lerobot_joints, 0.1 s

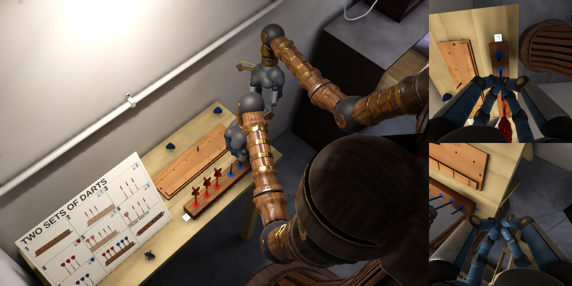R joints 8 22 7 69 10 -110 99, 610 -302 109, -27 28 -92, -40 -90 -16, 14, tips 0 -16 179, 16 0 179, 0 17 179, -16 0 179. L joints -42 11 6 88 -2 -99 75, 520 -84 122, 1 0 -100, -77 -64 -1, 0, tips 0 8 178, 9 -1 178, 0 -10 179, -10 0 179. Torso joints 712. Base. Camera 46 575 1431, 37 -40 -84, -70 -71 3
{"right_j1.pos": 8.2, "right_j2.pos": 21.9, "right_j3.pos": 7.0, "right_j4.pos": 68.7, "right_j5.pos": 9.6, "right_j6.pos": -109.8, "right_j7.pos": 99.4, "right_grip.pos": 7, "right_thumb_x.pos": 0.0, "right_thumb_y.pos": -16.3, "right_thumb_z.pos": 178.8, "right_index_x.pos": 15.9, "right_index_y.pos": 0.1, "right_index_z.pos": 178.8, "right_middle_x.pos": -0.4, "right_middle_y.pos": 17.0, "right_middle_z.pos": 178.8, "right_ring_x.pos": -16.3, "right_ring_y.pos": 0.0, "right_ring_z.pos": 179.1, "left_j1.pos": -41.9, "left_j2.pos": 11.2, "left_j3.pos": 6.2, "left_j4.pos": 88.4, "left_j5.pos": -1.6, "left_j6.pos": -99.0, "left_j7.pos": 75.3, "left_grip.pos": 0, "left_thumb_x.pos": 0.0, "left_thumb_y.pos": 8.4, "left_thumb_z.pos": 178.4, "left_index_x.pos": 8.6, "left_index_y.pos": -0.5, "left_index_z.pos": 178.0, "left_middle_x.pos": -0.1, "left_middle_y.pos": -9.5, "left_middle_z.pos": 179.4, "left_ring_x.pos": -10.1, "left_ring_y.pos": 0.2, "left_ring_z.pos": 178.8, "t1.pos": 711.6, "forward.pos": 0.0, "left.pos": 0.0, "turn_left.pos": 0.0}

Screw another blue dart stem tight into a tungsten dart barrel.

{"right_j1.pos": 8.2, "right_j2.pos": 22.0, "right_j3.pos": 7.0, "right_j4.pos": 68.7, "right_j5.pos": 9.6, "right_j6.pos": -109.8, "right_j7.pos": 99.4, "right_grip.pos": 7, "right_thumb_x.pos": 0.0, "right_thumb_y.pos": -16.3, "right_thumb_z.pos": 178.7, "right_index_x.pos": 16.2, "right_index_y.pos": 0.3, "right_index_z.pos": 178.7, "right_middle_x.pos": -0.2, "right_middle_y.pos": 17.0, "right_middle_z.pos": 179.0, "right_ring_x.pos": -16.6, "right_ring_y.pos": 0.0, "right_ring_z.pos": 179.3, "left_j1.pos": -39.4, "left_j2.pos": 11.3, "left_j3.pos": 3.4, "left_j4.pos": 87.7, "left_j5.pos": -0.7, "left_j6.pos": -98.9, "left_j7.pos": 50.8, "left_grip.pos": 0, "left_thumb_x.pos": 2.0, "left_thumb_y.pos": -2.6, "left_thumb_z.pos": 171.4, "left_index_x.pos": -5.5, "left_index_y.pos": -0.4, "left_index_z.pos": 169.8, "left_middle_x.pos": 1.9, "left_middle_y.pos": 7.5, "left_middle_z.pos": 168.4, "left_ring_x.pos": 1.6, "left_ring_y.pos": -0.8, "left_ring_z.pos": 172.9, "t1.pos": 711.3, "forward.pos": 0.0, "left.pos": 0.0, "turn_left.pos": 0.0}
